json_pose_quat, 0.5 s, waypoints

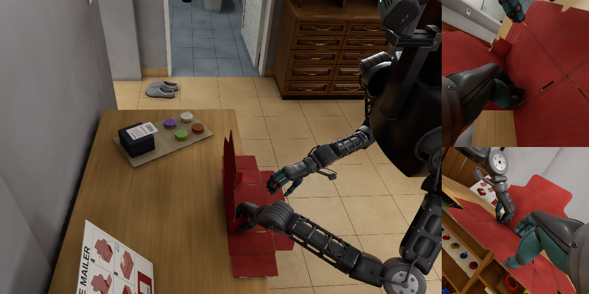R 387 -9 44, 52 22 -83, 77 30 56, 70, tips 15 4 124, 21 89 125, 4 89 126, -12 90 122. L 549 117 18, 44 4 -90, -15 99 -2, 0, tips 14 -40 123, 20 -52 125, 4 -51 124, -12 -49 120. Base. Camera 719 830 1017, -9 -75 -66, -100 8 5
{"right": {"position": [0.387, -0.009, 0.044], "rotation": [0.161, 0.539, 0.789, 0.247], "gripper": 0.070, "thumb": [0.015, 0.004, 0.124], "index": [0.021, 0.089, 0.125], "middle": [0.004, 0.089, 0.126], "ring": [-0.012, 0.090, 0.122]}, "left": {"position": [0.549, 0.117, 0.018], "rotation": [0.226, -0.074, 0.971, 0.004], "gripper": 0.000, "thumb": [0.014, -0.040, 0.123], "index": [0.020, -0.052, 0.125], "middle": [0.004, -0.051, 0.124], "ring": [-0.012, -0.049, 0.120]}, "base": [0.000, 0.000, 0.000]}

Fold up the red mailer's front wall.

{"right": {"position": [0.405, 0.003, 0.015], "rotation": [0.166, 0.535, 0.789, 0.251], "thumb": [0.015, 0.004, 0.125], "middle": [0.004, 0.090, 0.126]}, "left": {"position": [0.543, 0.121, -0.008], "rotation": [0.210, -0.073, 0.975, 0.014], "thumb": [0.020, -0.073, 0.106], "index": [0.020, -0.034, 0.116], "middle": [0.005, -0.042, 0.119], "ring": [-0.011, -0.046, 0.119]}}
